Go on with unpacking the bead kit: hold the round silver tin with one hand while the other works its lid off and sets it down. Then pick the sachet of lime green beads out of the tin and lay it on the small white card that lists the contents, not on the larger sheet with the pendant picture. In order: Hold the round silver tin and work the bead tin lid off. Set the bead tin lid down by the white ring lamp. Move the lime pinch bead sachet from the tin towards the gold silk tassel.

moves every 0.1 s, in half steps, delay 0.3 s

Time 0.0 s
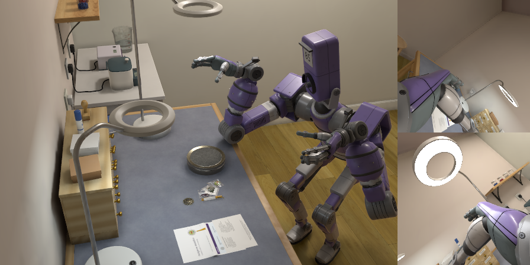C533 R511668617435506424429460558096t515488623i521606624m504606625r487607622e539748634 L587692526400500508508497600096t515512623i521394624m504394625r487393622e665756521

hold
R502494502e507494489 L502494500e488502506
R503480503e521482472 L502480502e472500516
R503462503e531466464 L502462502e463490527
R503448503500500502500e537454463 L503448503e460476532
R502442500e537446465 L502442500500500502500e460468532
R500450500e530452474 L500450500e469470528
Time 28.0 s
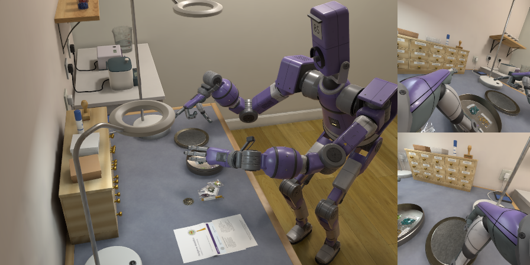C533 R497747647506591458402499482096t517469614i520535572m504652603r490532569e565758694 L515741578482563576597523503096t521519620i526356597m505347602r485368609e621724547

Rt537600464i506596510m500501499r493591541
Rt491593457i504569486r493606507
Ri501526485r496570484
Rt483520491i500509492r499523486
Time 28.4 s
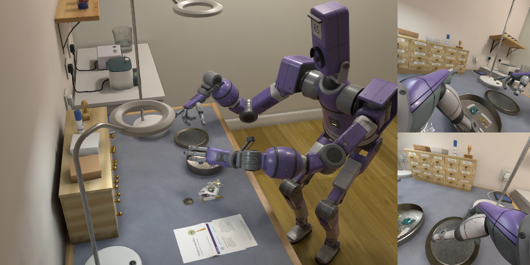C533 R497747647506591458402499482080t577527612i524592621m504652603r489548608e565758694 L515741578482563576597523503096t521519620i526356597m505347602r485368609e621724547

Rt495500503i497494505m500492508r499505495
Rt496486511i491464522m499458523r500479512
Rt486473513i491431525m500411510r504429511
Rt475462506i496424513m502407470r507407477
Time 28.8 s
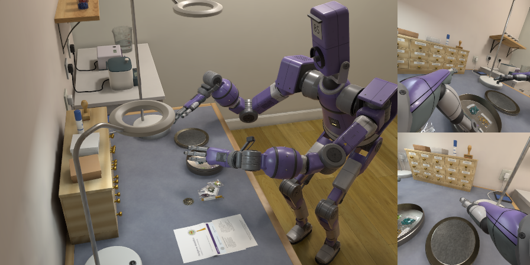C533 R497747647506591458402499482030t562600576i526639602m504653602r483638604e565758694 L515741578482563576597523503096t521519620i526356597m505347602r485368609e621724547

Rt468460494i500449500m503440453r506432450
Rt476471492i500479497r503475454
Ri499495499
Rt495496497i500497499m500499494
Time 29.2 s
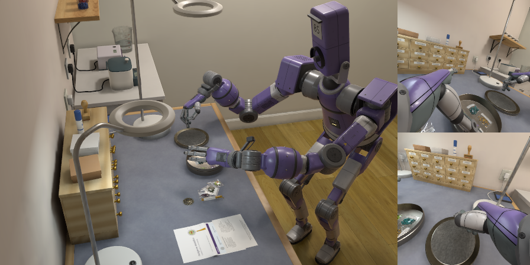C533 R497747647506591458402499482000t540568589i517563628m505552599r488550599e565758694 L515741578482563576597523503096t521519620i526356597m505347602r485368609e621724547

R500500498500498500500t498497498i501495499 Lt494491504i495515514m499523517r500525511
R501500488502494500500m500500497 L500500502492502500500t494486504i489555528m499575520r503572502e499486496
R501500476506490501500 L499500504482504500500t495484503i490555525m501601485r505586465
R501500469505488503500 L499500506473504500500t498487501i495540511m502577452r504558445
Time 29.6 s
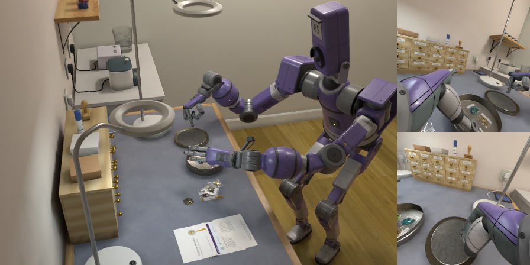C533 R497747647506591458402499482000t522546581i517550625m506543576r490540566e565758694 L515741578482563576597523503096t521518620i526357597m505348603r485369610e621724547

R501498467505488503500 L498500508469504499500t500491501i499519502r502518458
R502498464505486503500 L496500507465504500500t500495499i500513500m501505480
R502500462507482504500 L496502507463504500500t500494499i500512500
R501500457507482504500 L498502510463506500500t500492499i500512500
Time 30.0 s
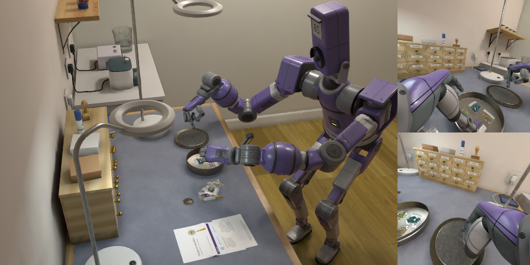C533 R497748643508592461403498476000t521544580i518548624m506543575r490540566e564757693 L515741578484571569597523499054t515501625i515413625m505451594r489459582e620721547

R502498455507482504500 L498500510466506498500t500490500i500511500
R504498456507482504500 L498502510464506498500t500489500i500506500
R504500454507480504500 L498502510463504500500t500489500i500503500
R502500455507480504500e482492471 L498504510463504500500t500489500
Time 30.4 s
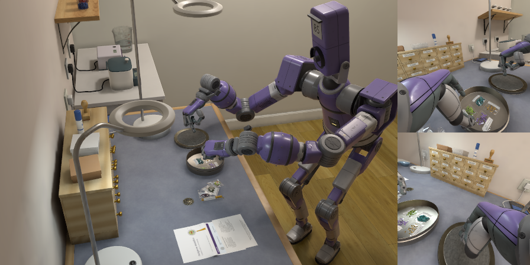C533 R498747634510594468407497463000t521544580i518548624m506543575r490540566e560755691 L515743580486588546597521488032t515491624i515431626m506456574r490460566e618714546

R502498455507482504500e482490471 L498504508463506500500t500489500e487462511
R504498456505482503500 L498504510463506500500t501494499i501509498m500500499r500500499
R503498460505484503500 L497502512465506500500t500499500i500501500m499500500r501500500
R502500464505486503500 L497504512466504498500t500499500i500501500m500500501r501500500
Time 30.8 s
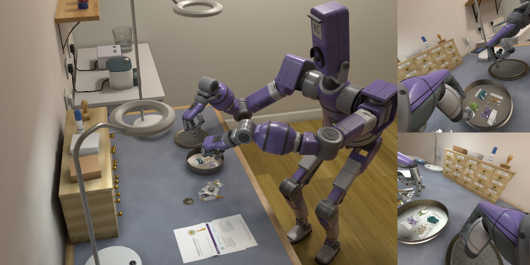C533 R499747626511596474413497451000t521544580i518548624m506543575r490540566e556752686 L514743580488596525597517481018t515479624i515435626m506456574r490460566e616707548

R502500466505486503500 L498506510464504498500t501489498i501507498m500500499r500500499
R503500470505488503500 L498504510465504500500t499497500i499498500m501500500r499500500
R502500474504488501500 L500504510469506499500
R503500478504490501500 L499504506476504499500t499504501m500500501r500500501
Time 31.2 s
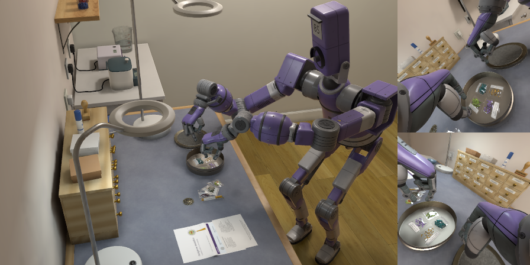C533 R499747616512597481420498440000t521544580i518548624m506543575r490540566e553749681 L514745582489599496596510473010t515473624i516438625m506456574r491460566e613700551

R502500480503492503500 L499504506478504499500e490502516
R502500482502494502500 L499502504482502500500
R499498485502494500500 L499502504487502501500i500499500
R500498492 L500500502494500501500
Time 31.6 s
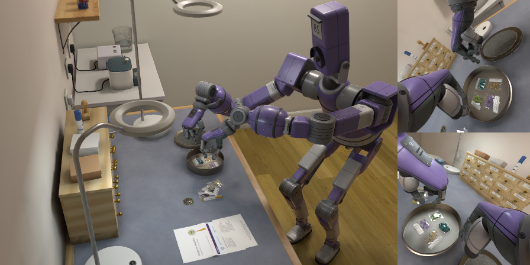C533 R500747611512598486425499434000t521544580i518548624m506543575r490540566e550747677 L514745582489596475595503468009t515470624i515437625m507456574r490460566e610696556

hold
hold
hold
R500522492 L486512509
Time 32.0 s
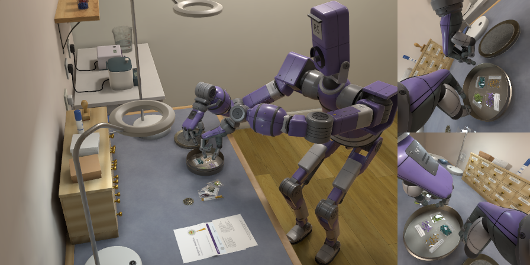C533 R500747609512598487428500431000t521544580i518548624m506543575r490540566e549746675 L513746583488594468594500467009t515471624i515436625m506456575r490460566e609697558

R499544485 L471526518498500498500
R499556487 L470536522
R499548494 L478538514
R502540498 L488534506
R500528500 L497528503
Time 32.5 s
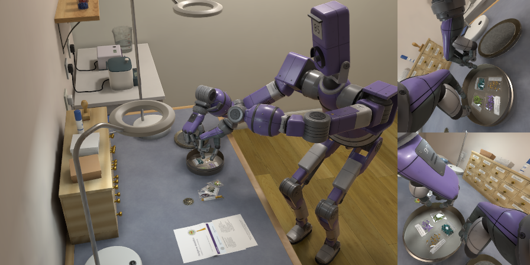C533 R500752607512598487427500431000t521544580i518548624m506543575r490540566e551748675 L511748585489594468594499467009t515471624i515436625m506456575r490460566e607698562

R500516500 L500520500500500500500e498520502
R500514500 L500516500e500522502
R500514502 L498512500
hold
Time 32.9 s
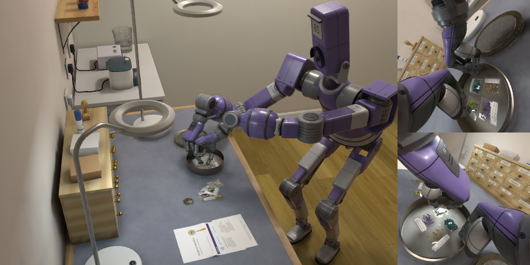C533 R500760606512598487428500431000t521544580i518548625m506543575r490540566e554752676 L508755587490594467595499467009t515471624i515436625m506456575r490460566e604703567

hold
Rt499499501
hold
hold
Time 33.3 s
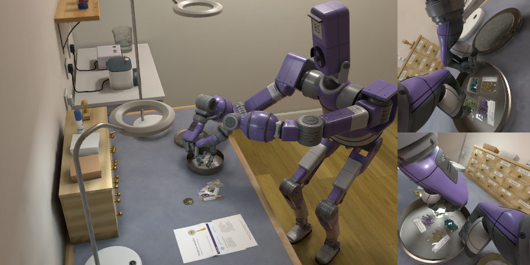C533 R500760606511598487427499431000t522545580i518548625m506543574r490540566e554752676 L508758587490594467594499467009t515471624i515436625m506456575r490460566e604706567

Rt499499501m501501501
R500510502 L498504500
Rt499499501
R500508502 L500506500
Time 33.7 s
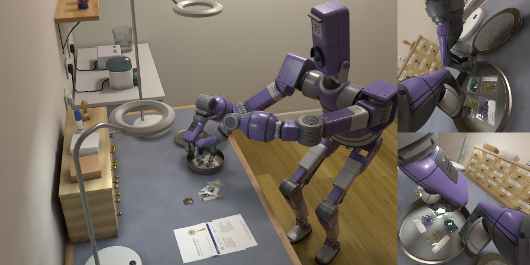C533 R500760606511599487427499431000t521545580i518548625m506543574r490540566e554752676 L508758587490594467594499467009t515471624i515436625m506456575r490460566e604706567

Rt499499501 L500506500
hold
Rm499500502
hold
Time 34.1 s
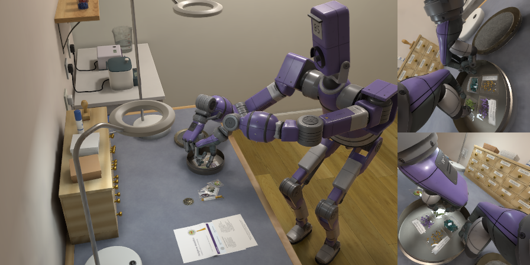C533 R500760606511599487427499431000t521544580i518548625m507544574r490540566e554752676 L508758587490594467594499467009t515471624i515436625m506456575r490460566e604706567

hold
L498502502
hold
L500504500
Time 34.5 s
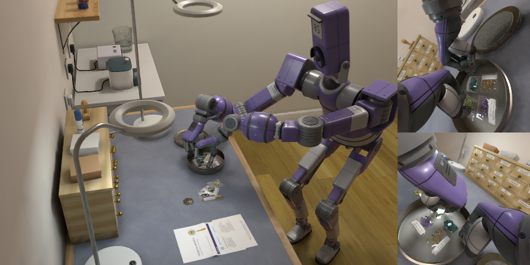C533 R500760606511599487427499431000t521544580i518548625m506543574r490540566e554752676 L508759587490594467594499467009t515471624i515436625m506456575r490460566e605706567

hold
hold
R502508500 Lt501500500
hold
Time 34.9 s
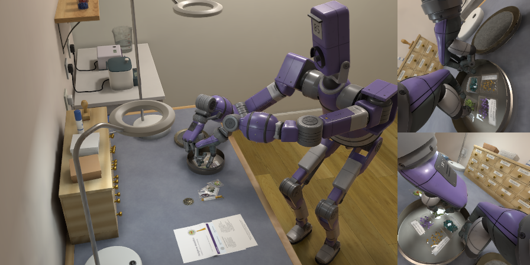C533 R500760606511599487427499431000t521544580i518548625m506543574r490540566e554752676 L508759587490594467594499467009t515471624i515436625m506456575r490460566e604707567

Lt503499500
Rt501501499
Lt506498500
Lt507498500
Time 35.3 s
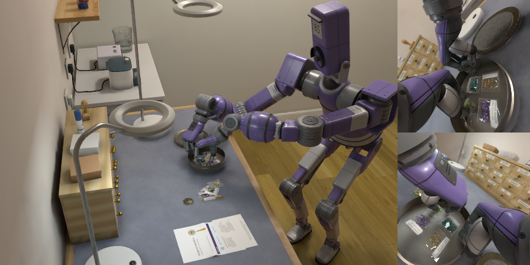C533 R500760606511599487427499431000t520544581i518548625m506543574r490540566e554752676 L508758587490594467594499467012t512473624i515436625m506456575r490460566e605706567

hold
Lt507499501
hold
hold
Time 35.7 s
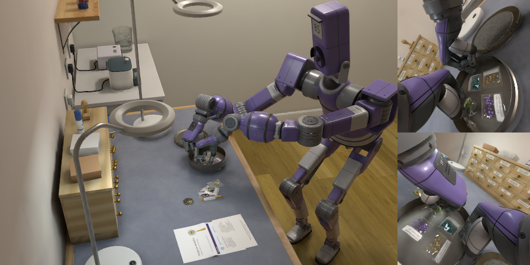C533 R500760606511599487427499431000t521544580i518548625m506543574r490540566e554752676 L508758587490594467594499467010t512471624i515436625m506456575r490460566e604706567

Lt505498500
hold
hold
hold
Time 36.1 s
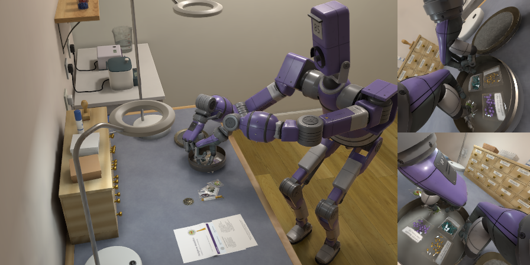C533 R500760606511598487427499431000t521544580i518548625m506543574r490540566e554752676 L508758587490594467594499467010t515471625i515436625m506456575r490460566e604706567

L498510500t504498500
Rm500500501
Lt503498499
hold
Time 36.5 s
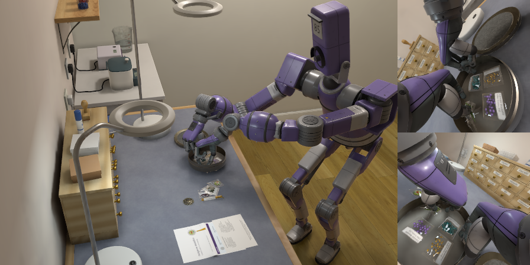C533 R500760606511598487427499431000t521544580i518548625m506543574r490540566e554752676 L508758587490594467594499467010t516471625i515436625m506456575r490460566e604706567

hold
L500508498t501496500i500503500
L501508496t499496500i500504500
L503508497i500504500
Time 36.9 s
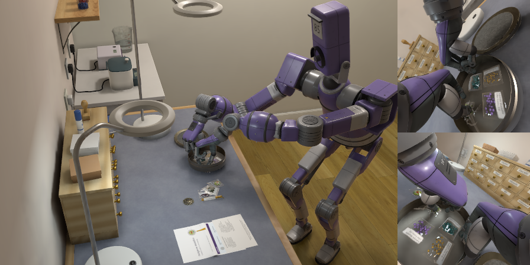C533 R500760606511599487427499431000t521544580i518548625m506543574r490540566e554752676 L508758587490594467594499467010t516471624i515436625m506456575r490460566e604706567

L505508497t502496500i501505500
Rm500501501 L505506497i500504500
L503506495t502497501i500505500
Lt502497501i500505500
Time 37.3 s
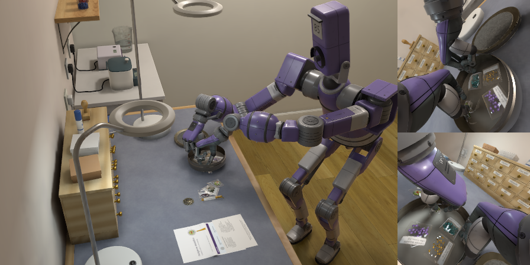C533 R500760606511599487427499431000t521544580i518548625m506543574r490540566e554752676 L508758587490594467594499467005t513468624i515439625m506456575r490460566e605706567

L501508494t502502500i500505500
Rm500500501 Li501505500
L500506498i501505499
L498502498i501506499
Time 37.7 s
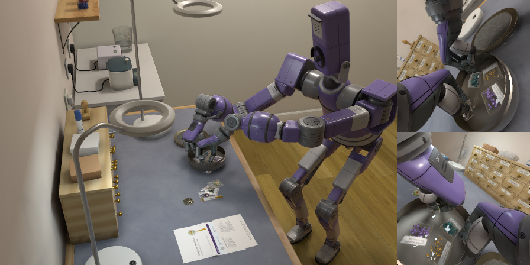C533 R500760606511598487427499431000t521544580i518548625m506544574r490540566e554752676 L509758586490594467594499467000t513465624i516444626m506456575r490460566e605706565

L498494502t501493499i501506498m500500499r500500499
L497492503t502485496i502512495m500500497r500500497
L497492503t502480494i503516493
Rm500499501 L497490503m500500497r500500497
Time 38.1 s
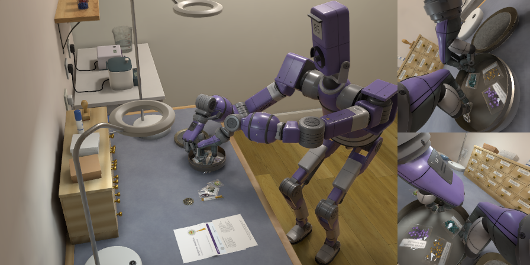C533 R500760606511599487427499431000t521544580i518548625m506544574r490540566e554752676 L509758586490594467594499467000t515467624i517451625m506456575r490460566e605706565

Ri500499500 L497488503m500500497r500500497
L497488503m500500497r500500497
Ri499500500m499500502 L497490503m500500497r500500497
Lm500500497r500499497
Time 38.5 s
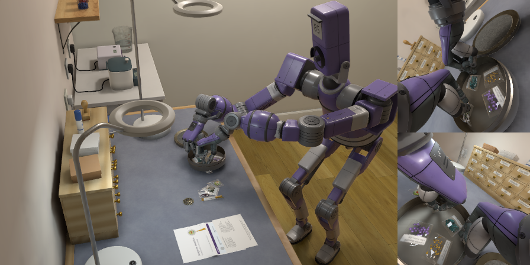C533 R500760606511598487427499431000t521544580i518548624m506544574r490540566e554752676 L509756587490594467594499467000t514466624i517451625m506456572r490460563e605705566

Ri500501500 L500498502m500500497r500499497
Lm500500497
Lm500500497r500499498
Ri500499500 L498500500m500499498
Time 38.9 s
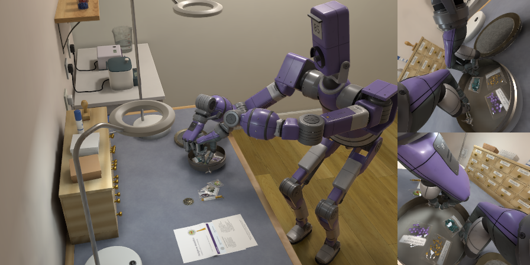C533 R500760606511599487427499431000t521544580i517547624m506543574r490540566e554752676 L509754587490594467594499467000t514466624i517450625m506456567r490460559e605704566

Rm501501501 Lm500499498r500499499
Ri499500500 Lr500499499
Ri500501500
hold
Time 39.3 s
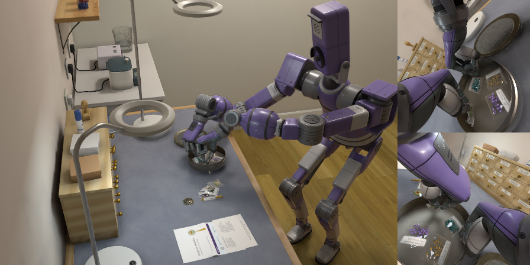C533 R500760606511598487427499431000t521544580i517548624m505543574r490540566e554752676 L509754587490594467594499467000t514466624i517450625m506456564r490458557e605704566

hold
hold
hold
Ri500502501
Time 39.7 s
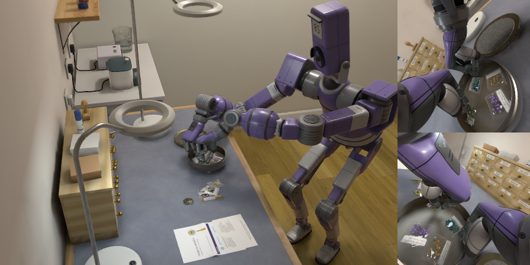C533 R500760606511599487428499431000t521544580i518546624m506543574r490540566e554752676 L509754587490594467594499467000t514466624i517450625m506455563r490457555e605704566

Rm500500502
hold
hold
hold
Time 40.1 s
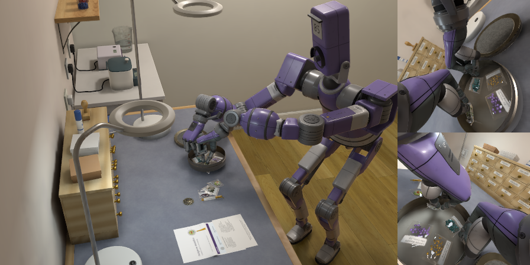C533 R500760606511599487428499431000t521544580i518546624m506544574r490540566e554752676 L509754587490594467594499467000t514466624i517450625m506455563r490457555e605704566

hold
Rm499501502
Li503517493
hold
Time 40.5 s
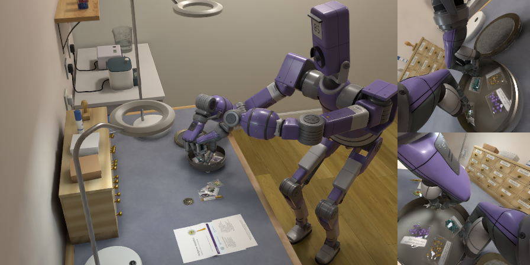C533 R500760606511599487427499431000t521544580i518548625m507543574r490540566e554752676 L509754587490594467594499467000t516465624i517450625m506455563r490457555e605704566

Lt502483494i503516492
Rm500500501 Lt503483494
hold
Lt503483494
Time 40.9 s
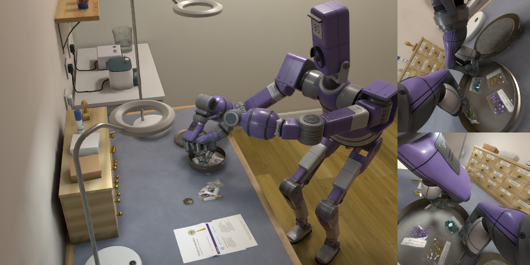C533 R500760606511599487427499431000t521544580i518548625m506544575r490540566e554752676 L509754587490594467594499467000t514462624i518453624m506455563r490457555e605704566

Rm501500501
hold
hold
hold
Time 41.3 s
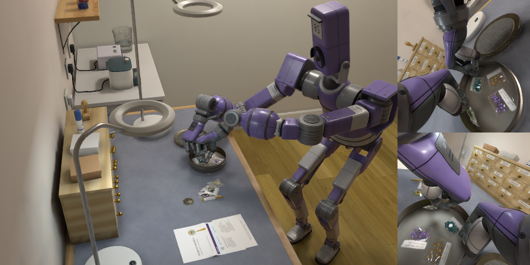C533 R500760606511599487428499431000t521544580i518548625m506544574r490540566e554752676 L509754587490594467594499467000t514462624i518453624m506455563r490457555e605704566

hold
Lt503485495i502512495r500499500
Lt501495498i500503499m500499498r500499498
Lt501498499i501500500m500500501r500500501
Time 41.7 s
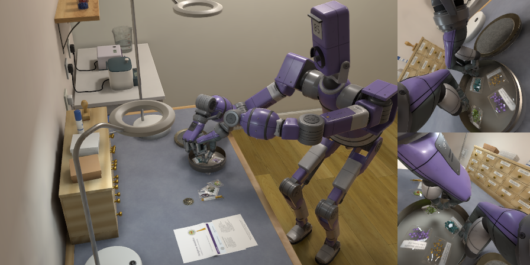C533 R500760606511599487428499431000t521544580i518548625m506543574r490540566e554752676 L509754587490594467594499467000t514462624i518453624m506455563r490457555e605704566

Lm500501503r500501503
Lt501498499m500501504r500502504
Lm500501504r500501503
Lr500501502
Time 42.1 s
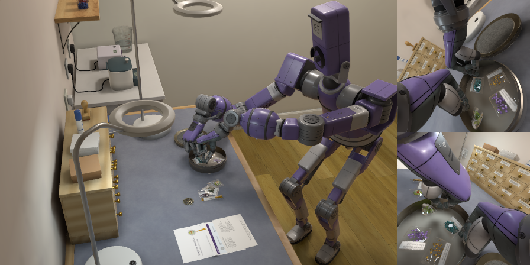C533 R500760606511599487428499431000t521544580i518548625m507543574r490540566e554752676 L509754587490594467594499467000t514462624i517451625m506455562r490457555e605704566

Rm499500501 Lr500500502
Li500502499m500500501
hold
Lt501497499
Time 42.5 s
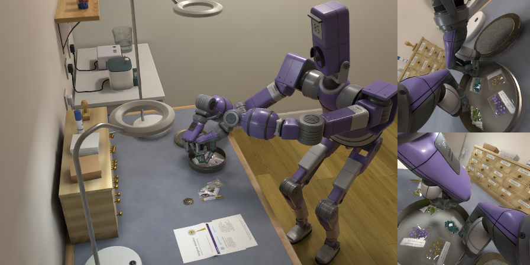C533 R500760606511599487427499431000t521544580i518548625m507543574r490540566e554752676 L509754587490594467594499467000t514462623i518450625m506456567r490458559e605704566

hold
hold
Lt500501501i499498501m500500506r500502506
Rm501501502 Lt500499501
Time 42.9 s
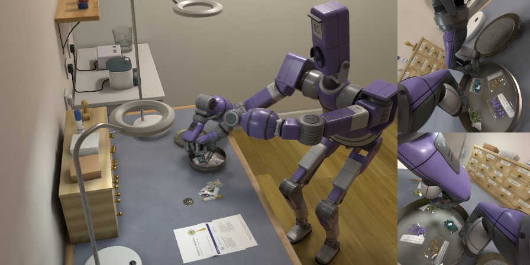C533 R500760606511599487427499431000t521544580i518548625m506543574r490540566e554752676 L509754587490594467594499467000t514462623i518451625m506456568r490458560e605704566

Lm500500505r500501504
Lt500497500
Lt500496500i500501500
Lt501496500
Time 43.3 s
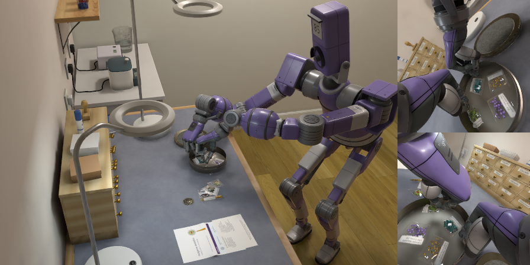C533 R500760606511598487427499431000t521544580i518548625m506543574r490540566e554752676 L509754587490594467594499467000t514463624i517448626m506457573r490460565e605704566

Lt501495498i501508497m500500499
Lt502489495i503515494m500500497r500500497
Rm499500502 Lt502483493i503520492
Ri499501500 Li502518492m500500497r500500497
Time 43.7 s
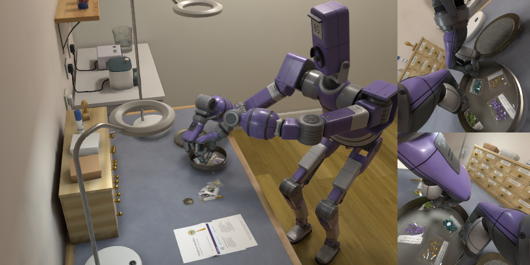C533 R500760606511598487427499431000t521544580i518548625m507544574r490540566e554752676 L509754587490594467594499467000t514460625i517447626m506457574r490460566e605704566

Lt502484494m500500497r500500497
Rm500500502 Lt502490497i500508497m500500497r500500497
Lt502494498i500504498m500500497r500500497
Lt502497499i500502499m500500497r500499497
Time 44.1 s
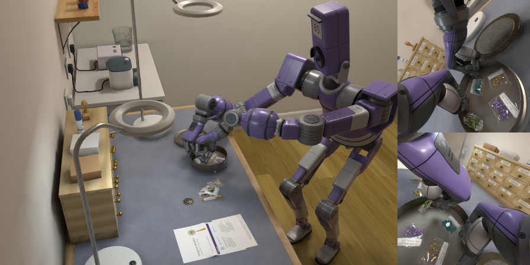C533 R500760606511598487427499431000t521544580i518547624m506544574r490540566e554752676 L509754587490594467594499467000t513459624i519452625m506456571r490460563e605704566

Ri500502501 Lt502496499i500504498r500499499
Lt502489497i501509497r500499500
Rm500499502 Lt503482494i502515493m500499499r500499500
Lt503480493i502516493m500499498r500499499
